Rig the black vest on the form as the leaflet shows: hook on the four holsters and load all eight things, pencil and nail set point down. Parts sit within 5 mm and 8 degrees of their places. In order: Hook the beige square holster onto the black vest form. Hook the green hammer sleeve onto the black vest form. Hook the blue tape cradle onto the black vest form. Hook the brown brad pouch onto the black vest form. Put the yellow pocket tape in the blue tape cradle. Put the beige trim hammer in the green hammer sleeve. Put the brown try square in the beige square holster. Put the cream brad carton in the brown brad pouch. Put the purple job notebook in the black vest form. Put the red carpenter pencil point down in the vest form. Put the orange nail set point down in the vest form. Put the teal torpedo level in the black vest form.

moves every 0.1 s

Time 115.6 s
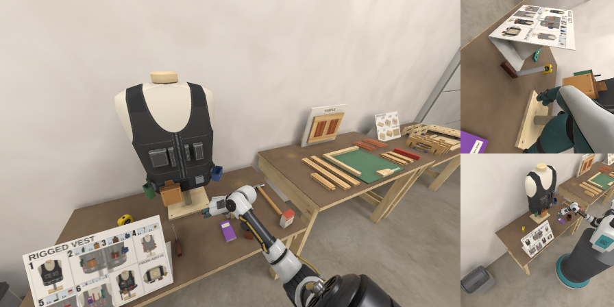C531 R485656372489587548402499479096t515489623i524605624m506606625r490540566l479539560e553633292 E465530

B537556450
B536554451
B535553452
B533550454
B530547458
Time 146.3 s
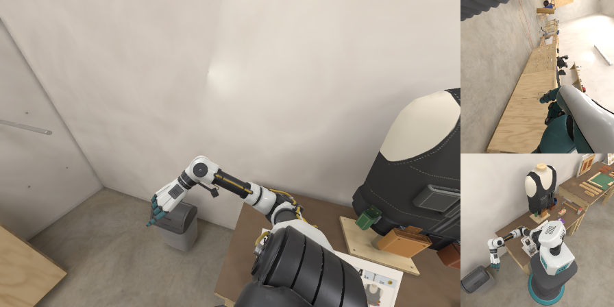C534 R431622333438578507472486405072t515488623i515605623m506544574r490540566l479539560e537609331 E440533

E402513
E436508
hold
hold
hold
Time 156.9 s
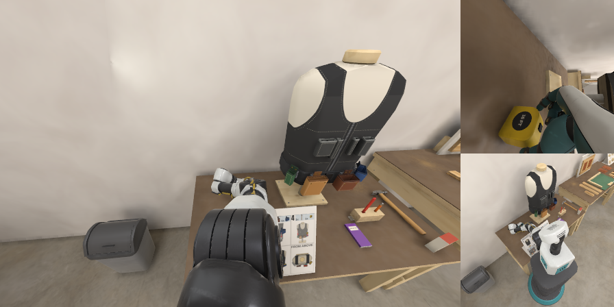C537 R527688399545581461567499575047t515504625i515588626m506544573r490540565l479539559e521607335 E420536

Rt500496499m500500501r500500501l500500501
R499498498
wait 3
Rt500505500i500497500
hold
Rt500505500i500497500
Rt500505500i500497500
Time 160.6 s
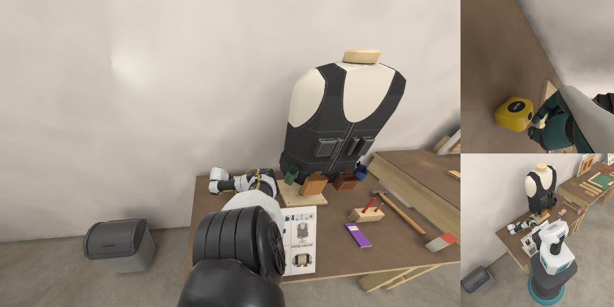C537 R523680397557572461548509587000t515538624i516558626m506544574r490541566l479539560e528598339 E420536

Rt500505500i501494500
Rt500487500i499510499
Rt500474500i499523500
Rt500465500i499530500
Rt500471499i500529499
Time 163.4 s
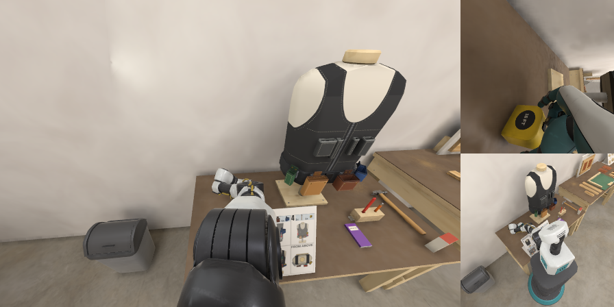C537 R527689400543581460568500573054t515499624i515594625m506544574r490541566l479539560e519609334 E420536

Rt500507500i500496500
R500498498i500495500
Rt500506500i500495500
Rt500506500i500495500
Rt500506500i500495500
Rt500505500i500495500
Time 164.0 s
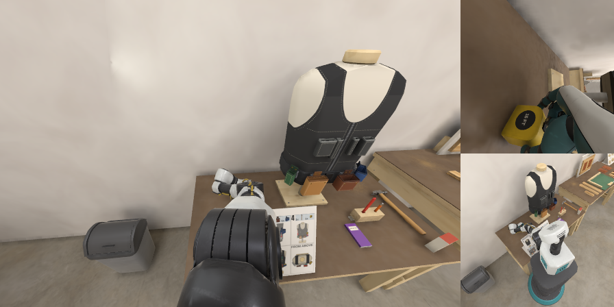C537 R527689400543581460568500573040t515509624i515586625m506544574r490541566l479539560e519609334 E420536

Rt500500501i500495500
Rt500508500i500492500m500500499l500500499
Rt501519498i501483499m500500497r500500497l500500497
R499497498t502529495i502475496l501500497
Rm500500497r500500497
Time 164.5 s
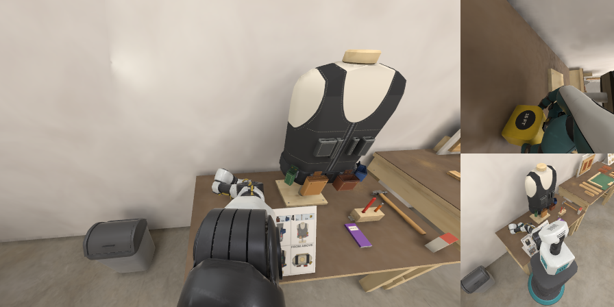C537 R527689400543581460568500573037t515512624i515584625m506544571r490540563l479539557e519609334 E420536

Rt502527495i503473496m500500497r500500497l501501498
R500496498m500500497l501500498
R500495498t501527495m500500497r500500497l500500498
R500494499m500500497l500500498
R500490499m500500497r500501497l500500498
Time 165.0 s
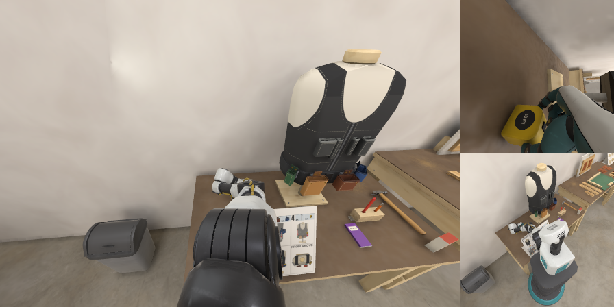C537 R527688400543581460568500573037t515512624i516584626m506544566r490540559l479540554e519608335 E420536

R499486498
R499482498m500500497r500501498l500501498
R499480498
R500485498
R500492498m500501499r500501499l500501499
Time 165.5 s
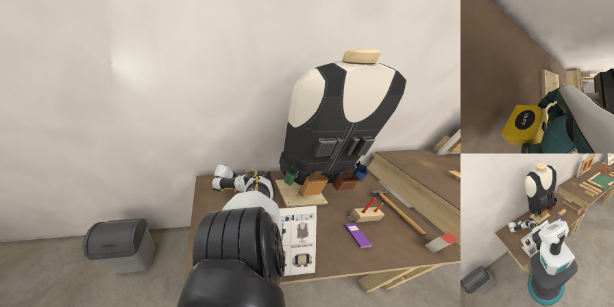C537 R527682400543581460568500573037t515512624i516584626m506544563r490541557l478541551e526601339 E420536

hold
hold
R492496494498497499500
R485494490495493499500
R478492486493489498500
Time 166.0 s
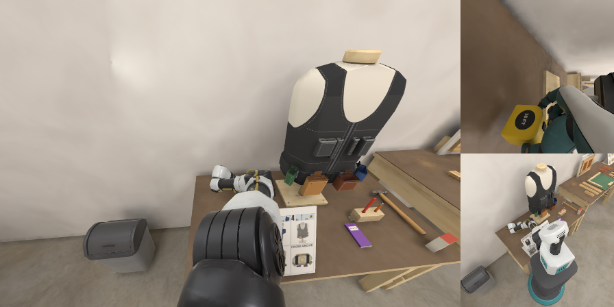C537 R523681397546579459563503577037t515512624i516584626m506545562r490542556l478541551e526600339 E420536

R474491484491486498500
R470490481490484498500
R469489480490484499500
R469489479490484499500
R469489479490483500500t502527495r499501499
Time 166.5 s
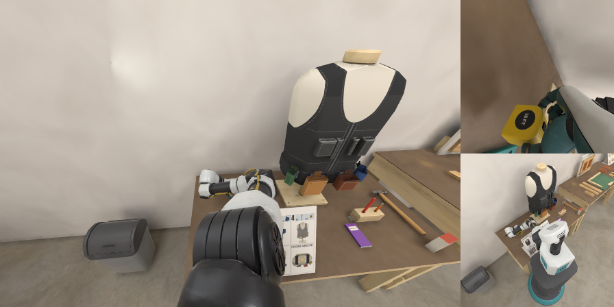C537 R509677388560570462539516591037t515512624i516584626m506545562r490542556l478541551e528599339 E420536

R469489479490483500500
R470488479490483500500
R470489478490484501500
R471488478490483502500
R472488478490483502500
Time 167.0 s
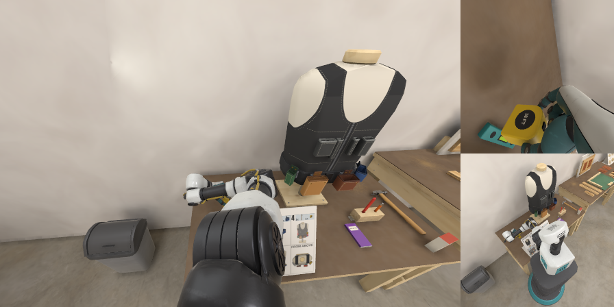C537 R494672377570565471509533594037t516512624i516584626m506545562r490543556l478541551e528599339 E420536

R473487478490483502500
R474488478490484502500
R475488479490484502500
R475488478490483502500
R476487478490483502500
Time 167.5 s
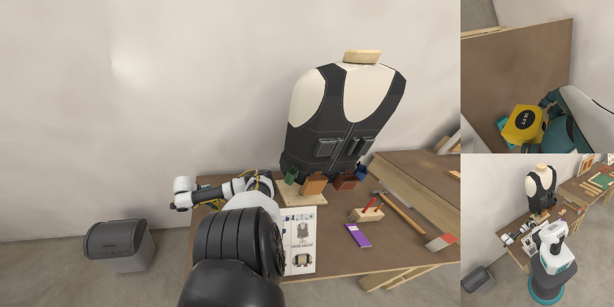C537 R481666366575564482479549585037t516512624i516584626m506545562r490543556l478541551e527600339 E420536

R477487478490483503500
R478487478490484503500
R479487478490484502500
R479487478490484502500
R480487479490484503500
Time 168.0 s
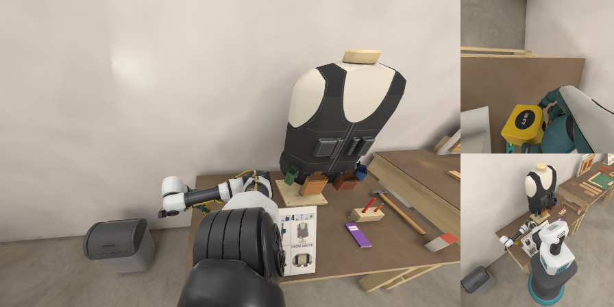C537 R470660356576565493454561565037t516512624i516584626m506545562r490543556l478541551e525601339 E420536

R481487479490483503500
R482486479490483502500
R482487479490484502500
R482486479489484503500
R483486479489483503500
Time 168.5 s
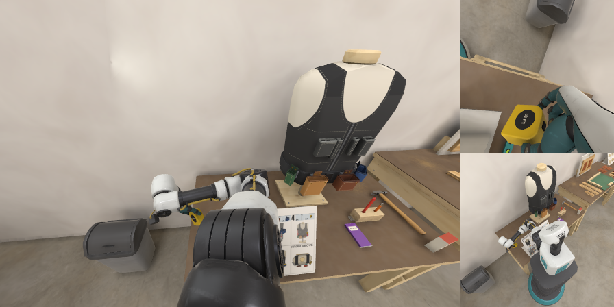C537 R462654346573568504435567535037t516512624i516584626m506545562r490543556l478541551e522600340 E420536

R485486479490483502500
R485487479490484502500
R485486480490484503500
R485485480490484503500
R486485480490483503500
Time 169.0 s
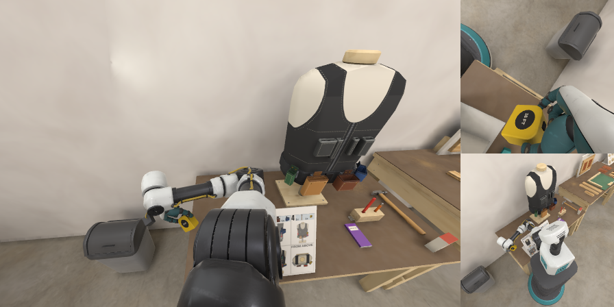C537 R454647336567573513426568502037t516512624i516584626m506545562r490543556l478541551e519599341 E420536

R487486480490483503500
R488486481491484503500
R488485481491484503500t503526495
R488485481490483503500
R489485481490483503500
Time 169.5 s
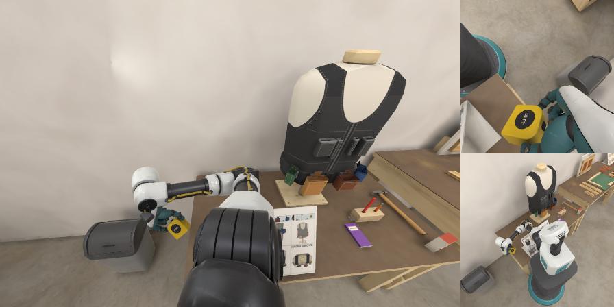C537 R448640327558579519428561467037t517512624i516584626m506545562r490543556l478541551e514600342 E420536

R489484481491483503500
R490484481491484504500
R490484481491484504500
R491483482491483504500
R492483482491483505500
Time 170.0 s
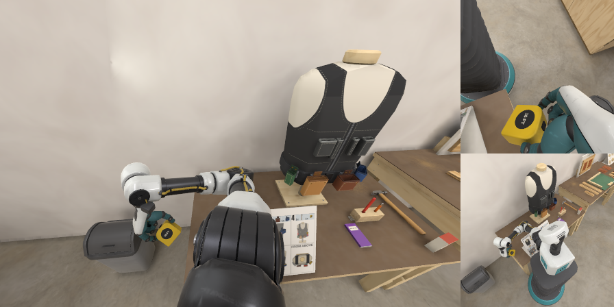C537 R443633318545587522439548437037t517512624i516584626m506545562r490543556l478541551e509600342 E420536

R492483483491484505500
R493484482492484505500
R493483482492483505500
R493483483492483505500
R493483483492483506500
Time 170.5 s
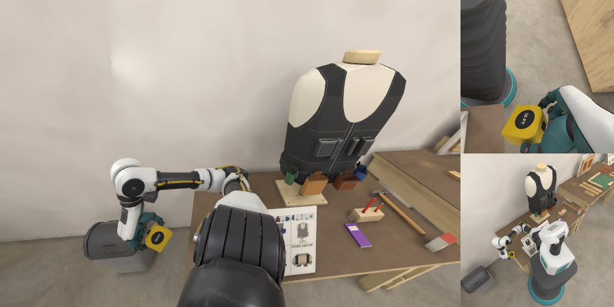C537 R440625309530593520458532415037t517512624i516584626m506545562r490543556l478541551e504600343 E420536

R494483483492483507500
R495482483492483507500t500526495
R495482483493484507500
R495482483493484507500
R495482483493484507500
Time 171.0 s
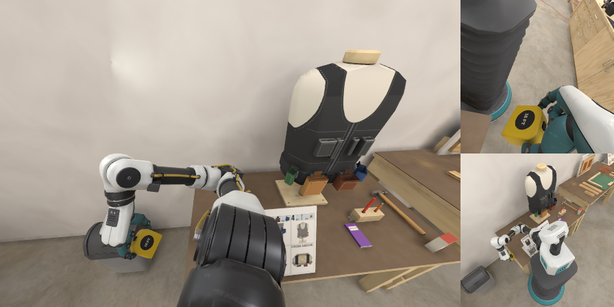C537 R437617301512598514483516403037t515512624i516584626m506545562r490543556l478541551e499599343 E420536

R495482483493484508500
R495482483493484508500
R496482484493484509500
R496482484493484509500
R496483484493484509500
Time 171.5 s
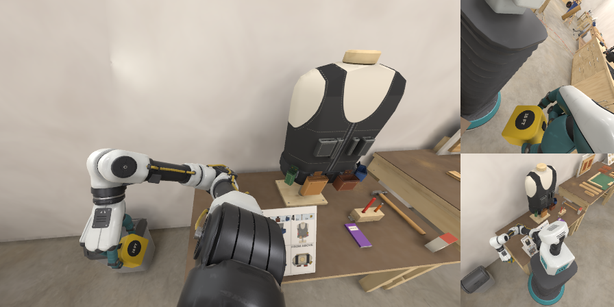C537 R434608292493600502511503401037t515512624i516584626m506545562r490543556l478541551e493599342 E420536

R496483484493485509500t503527495
R496482484493485510500
R497482484494485511500
R497482484494485511500
R497482484493485511500
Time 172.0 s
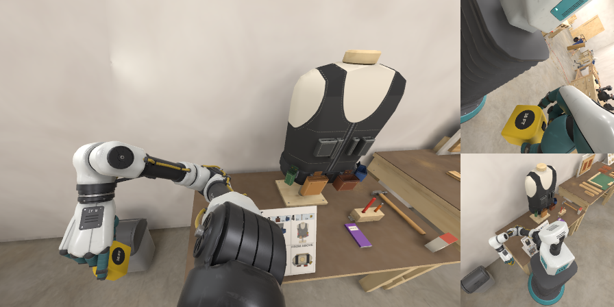C537 R432599284476596486538496408037t516512624i516584626m506545562r490543556l478541551e487600341 E420536

R497483485493486511500
R497484486494487511500
R498485486494488510500
R498487488495490508500
R498490490496492507500
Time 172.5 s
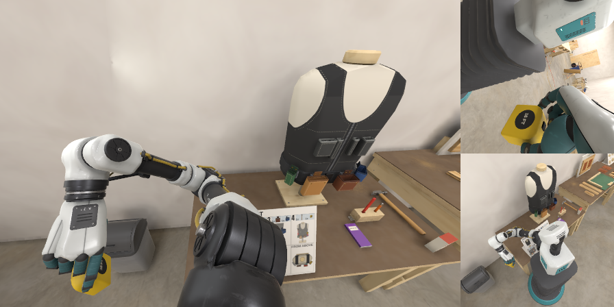C537 R430592277464588469558495419037t516512624i516584626m506545562r490543556l478541551e482600340 E420536

R499494494498495504500
hold
hold
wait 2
R500499499
R500500499
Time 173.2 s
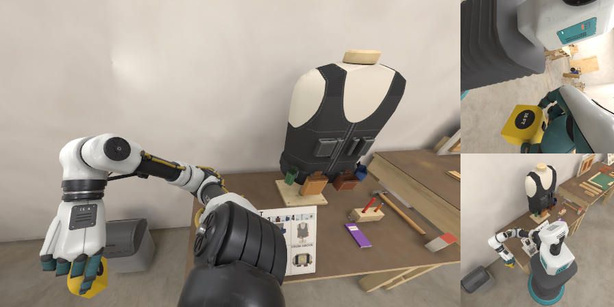C537 R430592277463587467560495420037t516512624i516584626m506545562r490543556l478541551e482600339 E420536

hold
hold
hold
B498499499
B493498496
B487496492
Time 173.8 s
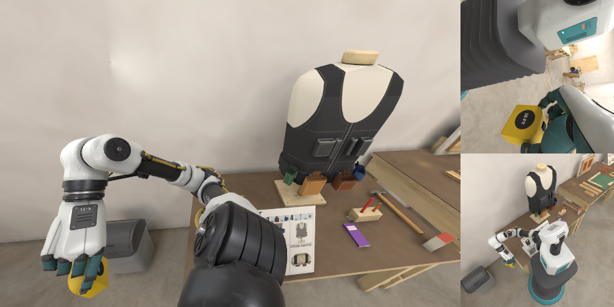C537 R430592277464587467560495420037t516512624i516584626m506545562r490543556l478541551e482600339 E420536

B479493487
B471491483
B465490479
B460488475
B455486473
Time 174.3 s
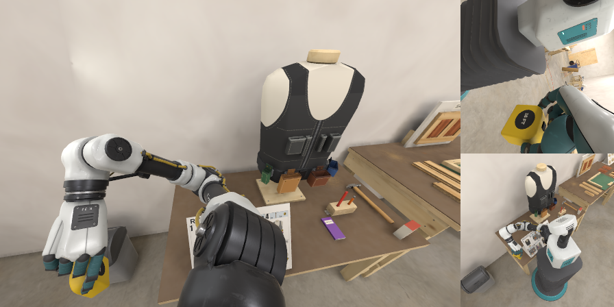C537 R430592277463587467560495420037t516512624i516584626m506545562r490543556l478541551e479599339 E420536

B451485471
B448485469
B445485467
B443484465
B443483465
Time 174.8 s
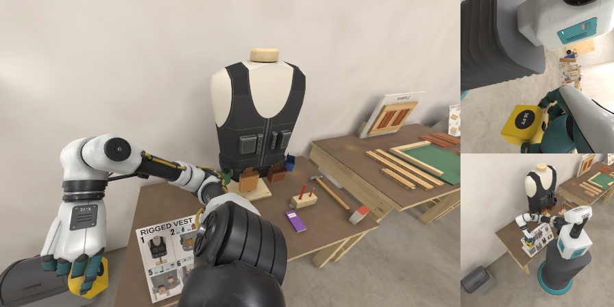C537 R430592276463587467560495420037t516512624i516584626m506545562r490543556l478541551e477600338 E420536

Rt500527495 B444484467
B445484468
B449485469
B452486471
B457487474
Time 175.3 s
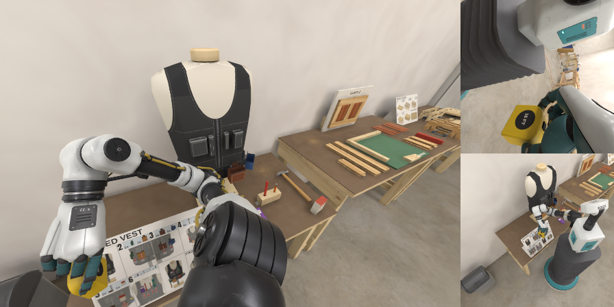C537 R430592276463587467560495420037t515512624i516584626m506545562r490543556l478541551e477600338 E420536

B462488477
B468490480
B475493485
B481494488
B488496493
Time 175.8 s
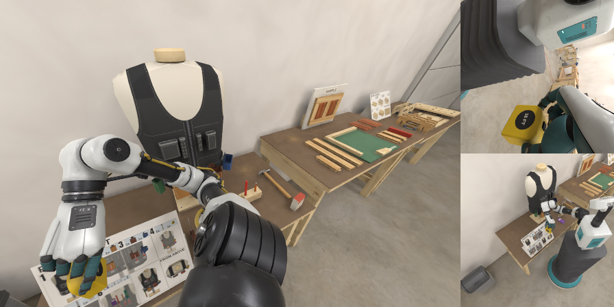C537 R429592276463587467560496420037t515512624i516584626m506545562r490543556l478541551e479601338 E420536

Rt502527495 B495498497
B498498498
B497495497
B495491494
B492487491
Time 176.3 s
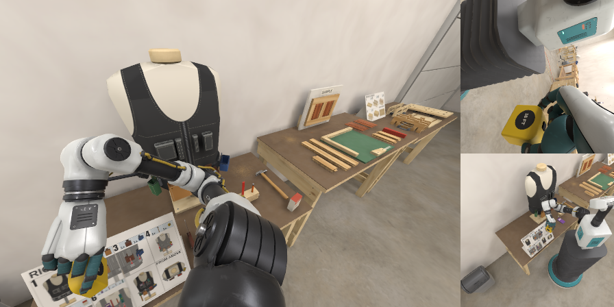C537 R430592277463587467560495420037t515512624i516584626m506545562r490543556l478541551e482600339 E420536

B489483488
B487479486
B485477484
B483474482
B482471480
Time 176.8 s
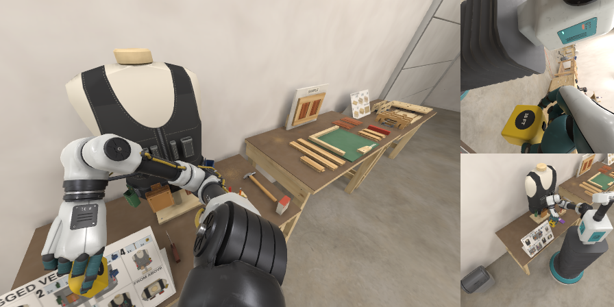C537 R430592277463587467560495420037t515512624i516584626m506545562r490543556l478541551e480600338 E420536

B480468478
B479467477
B478465475
B477464474
B476462474
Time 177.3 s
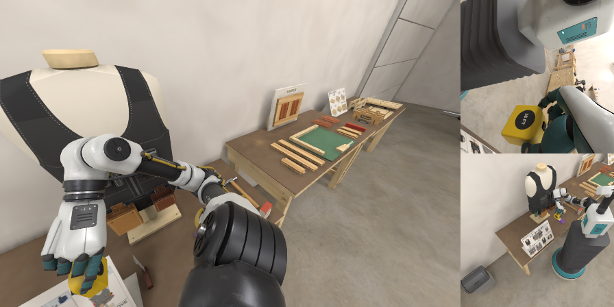C537 R430592277463587467560495420037t515512624i516584626m506545562r490543556l478541551e480600337 E420536

B475462474
Rt503527495 B475462473
B476463474
B477463475
B477464475
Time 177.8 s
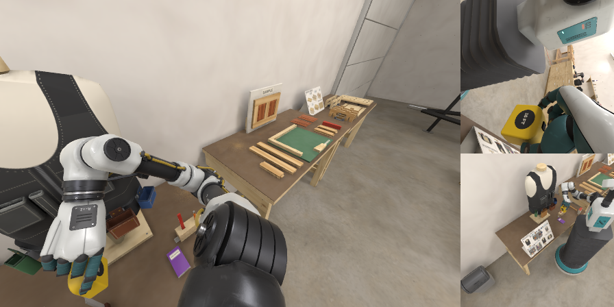C537 R430592276463587467560495420037t517512624i516584626m506545562r490543556l478541551e479600337 E420536

B478466476
B480469478
B481470479
R499498497 B483473481
B485476483
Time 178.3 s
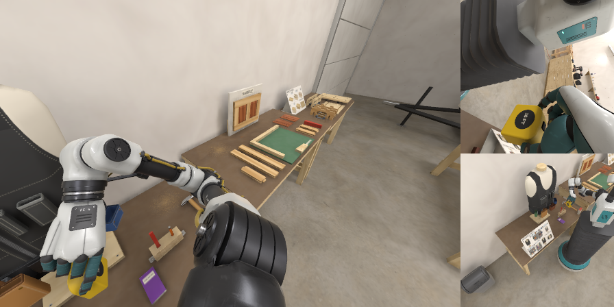C537 R430592276463587467560495420037t517512624i516584626m506545562r490543556l478541551e479600337 E420536

B487479485
B489482488
B491486491
B493490493
B496493495
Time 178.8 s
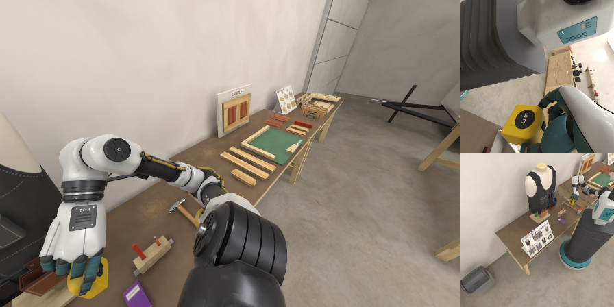C537 R430592276463587467560495420037t517512624i516584626m506545562r490543556l478541551e480600338 E420536

hold
hold
hold
hold
hold
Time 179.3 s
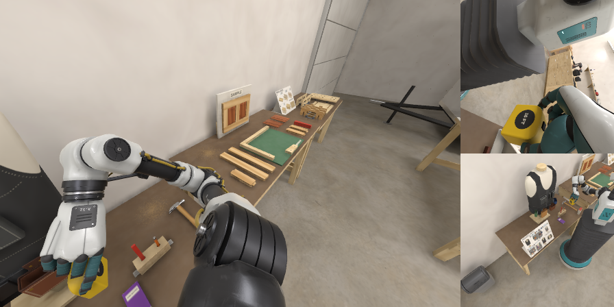C537 R430592277463587467560495420037t517512624i516584626m506545562r490543556l478541551e482600339 E420536

hold
E506501
R500498498t500527495 E527502
E558503
E592505
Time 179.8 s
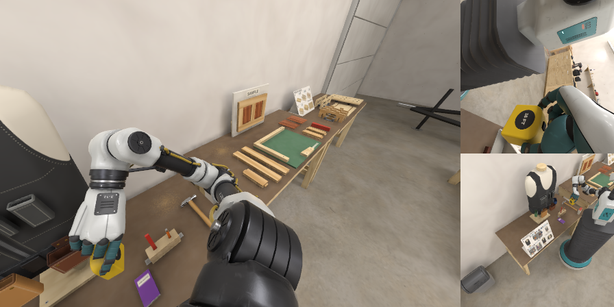C537 R438592286459587473548495412037t516512624i516584626m506545562r490543556l478541551e498600341 E428536

E619507
E633507
E632507
E618506
E591505
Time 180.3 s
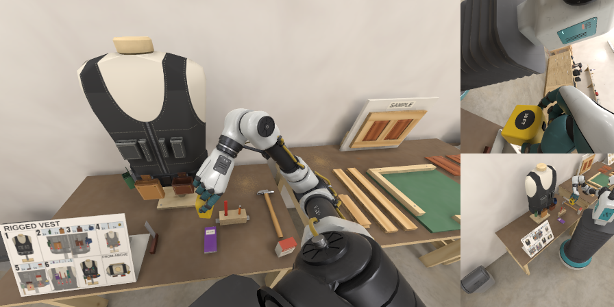C540 R489591314451587505483495402037t516512624i516584626m506545562r490543556l478541551e570599318 E467539

E555503
hold
hold
hold
hold
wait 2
